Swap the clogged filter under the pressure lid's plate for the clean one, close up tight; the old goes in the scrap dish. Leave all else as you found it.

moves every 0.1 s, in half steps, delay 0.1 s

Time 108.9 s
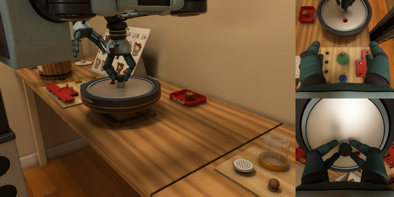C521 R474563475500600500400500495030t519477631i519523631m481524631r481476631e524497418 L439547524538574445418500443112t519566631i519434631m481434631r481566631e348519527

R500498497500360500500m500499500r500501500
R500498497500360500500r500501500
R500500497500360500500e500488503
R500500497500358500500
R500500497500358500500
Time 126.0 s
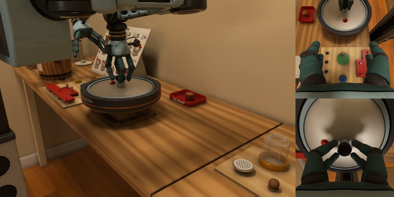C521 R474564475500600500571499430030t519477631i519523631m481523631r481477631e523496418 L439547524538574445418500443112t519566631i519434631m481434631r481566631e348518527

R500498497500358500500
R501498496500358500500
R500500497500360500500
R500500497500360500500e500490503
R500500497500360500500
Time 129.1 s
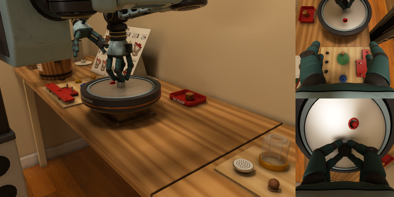C521 R474564475501600500566500575006t520490628i519512629m481511629r481489629e523494419 L439547525538574445418500443112t519566631i519434631m481434631r481566631e348518527

R500496497502640501500t498520489i500466477
R498496496502640501500e501498498
R498496496500642500500
R500496497500642500500
R500496497500640500500
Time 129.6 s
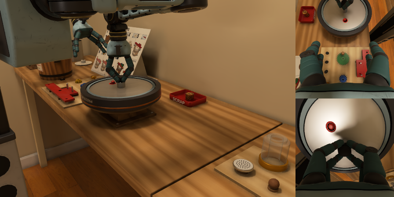C521 R474564475500600500599500484005t520491628i519512629m481511629r481489629e523495418 L439547525538574445418500443112t519566631i519434631m481434631r481566631e348518527

R500496497501640498500
R500496497501640498500
R500496497501640498500
R500496497500640500500
R500496497500640500500
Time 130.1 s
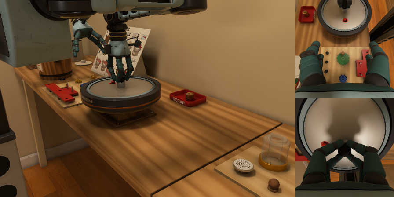C521 R474564475500600500540500408005t520491628i519512629m481511629r481489629e523497418 L439547525538574445418500443112t519566631i519434631m481434631r481566631e348518527

R500496497500642500500
R501496496501642498500
R501496496501640498500
R501496496501640498500e501500498
R500496497500640500500
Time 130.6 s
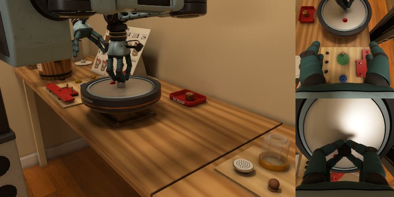C521 R474564475500600500444500417005t520491628i519511629m481511629r481489629e524499418 L439547525538574445418500443112t519566631i519434631m481434631r481566631e348518527

R500496497500642500500
R501496496500642500500
R501496496500634500500
R501496496500596500500
R501496496500554500500
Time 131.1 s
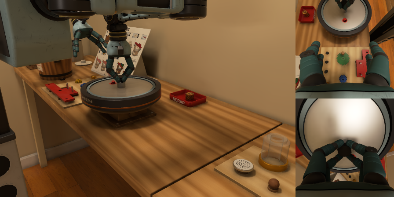C521 R474564475500600500400500491004t520490628i519511629m481511629r481489629e524500417 L439547525538574445418500443112t519566631i519434631m481434631r481566631e348518527

R499496494500522500500
hold
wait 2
Rt499511495i500482491m500482491r500518491
Rt500499500i500499500m500500499r500501500
Rt500498500i500502500m500502500r500498500
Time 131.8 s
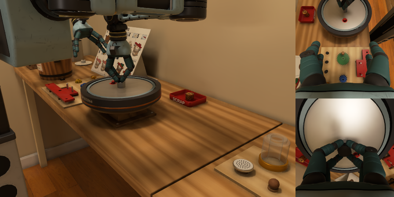C521 R474564475500600500401500513005t520490629i519511629m481512630r481489629e524500417 L439548525538574445418500443112t519566631i519434631m481434631r481566631e348518527

Rt500497500i500504500m500503500r500496500
Rt499490501i500511500m500510500r500489500
Rt499477501i500524500m500521500r500477500
Rt498478501i500526500m500524500r500474500
Rt499488501i500515500m500513500r500484500
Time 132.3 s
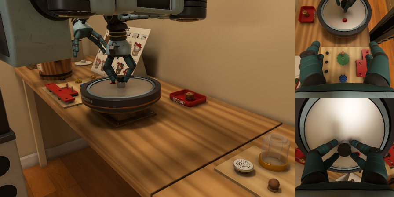C521 R474564475500600500401500514039t520472630i519527630m481527630r481473630e524500417 L439547524538574445418500443112t519566631i519434631m481434631r481566631e348518527

Rt499498501i500504501m500503501r500496501
R500500500i500498501r500502501
R500488497
R500466497m500499500
R501442498510500497500
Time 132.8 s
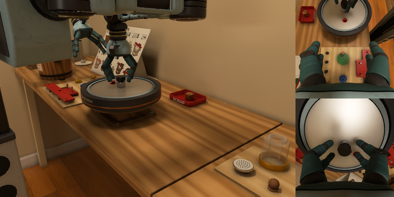C521 R474563475500600500401500515052t518466631i519534631m481534631r481465631e524500417 L439548525538574445418500443112t519566631i519434631m481434631r481566631e348518527

R504424501522500494500
R513416502536500489500
R523416502541500485500
R541424498543500482500
R562436496544502478500
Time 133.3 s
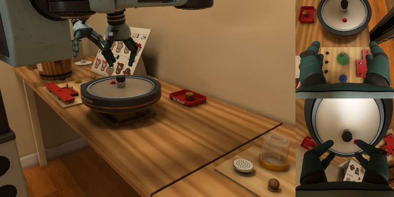C521 R477548476506598519401504515052t518466631i519534631m481534631r481466631e526493412 L439547524538574445418500443112t519566631i519434631m481434631r481566631e348518527

R586452491537502473500
R609470486531502468500
R624484477520504470500e515486402
R633494469509506472500
R632498459497506478500
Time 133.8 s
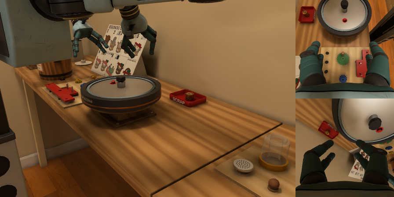C521 R497540475525588541404519519052t518466631i519534631m481534631r481466631e531489395 L439547524538574445418500443112t519566631i519434631m481434631r481566631e348518527

R631498450487506483500
R628498441484506488500
R624500433485504494500
R621500427489504494500e484504407
R617500425494502495500e478504409
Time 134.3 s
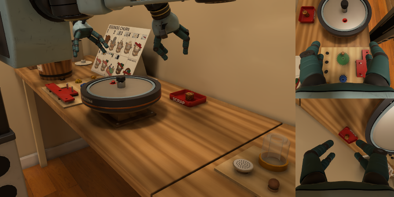C521 R524539464534588533406529520052t518466631i519534631m481534631r481466631e531489375 L439547524538574445418500443112t519566631i519434631m481434631r481566631e348518527

R600504435498502493500
R576512451502502494500
R547514470502502494500
R523510485
hold
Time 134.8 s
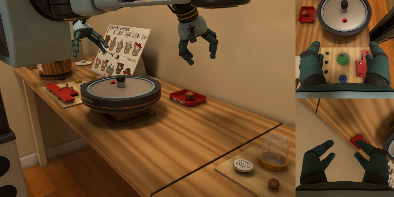C521 R542541453538587532408532521052t518466631i519534631m481534631r481466631e527491360 L440547524538574445418500443112t519566631i519434631m481434631r481566631e348518527

hold
hold
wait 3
R497498500
hold
hold
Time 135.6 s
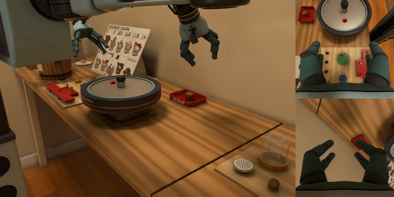C521 R542541453538587532408533521052t518466631i519534631m481534631r481466631e527491359 L440547524538574445418500443112t519566631i519434631m481434631r481566631e348518527

hold
hold
hold
hold
hold
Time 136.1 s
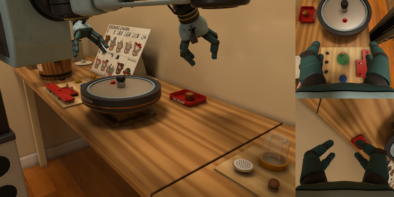C521 R542541453538587532408533521052t518466631i519534631m481534631r481466631e527491359 L440547524538574445418500443112t519566631i519434631m481434631r481566631e348518527

hold
hold
hold
hold
hold
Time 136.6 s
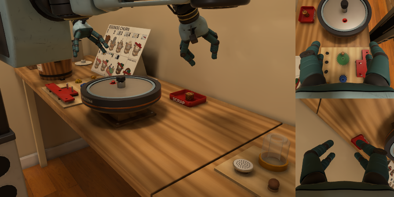C521 R542541453538587532408533521052t518466631i519534631m481534631r481466631e527491359 L440547524538574445418500443112t519566631i519434631m481434631r481566631e348518527

done
